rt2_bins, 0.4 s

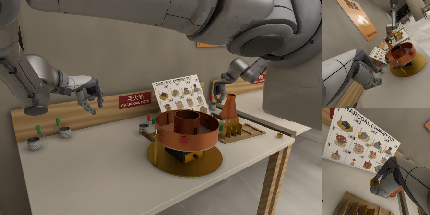R 661 -379 195, 0 0 -100, 98 -21 0, 11, tips 15 31 134, 17 69 135, 7 48 68, -11 46 60. L 547 360 319, 18 -39 -91, -38 82 -42, 8, tips 16 -33 134, 17 -67 136, 7 -47 80, -11 -43 71. Base. Camera -148 594 577, 76 -55 -34, -57 -82 3

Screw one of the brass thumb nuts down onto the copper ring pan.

0 88 188 148 128 127 150 255 128 128 128 128 128 128 128 128 128 128 128 128 128 128 128 128 128 128 236 128 128 128 128 128 128 128 128 128 128 128 128 128 128 128
